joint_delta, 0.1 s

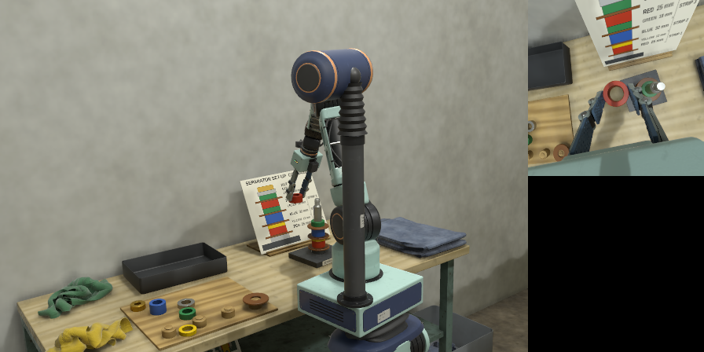R joints 18 20 -20 98 29 44 -49, 546 -276 1142, 42 -3 -91, -7 -100 0, 51. Torso joints 423. Base. Camera -942 1148 1674, 74 -63 -22, -66 -75 -5

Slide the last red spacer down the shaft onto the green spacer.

R554529495447519532467492 B500500500
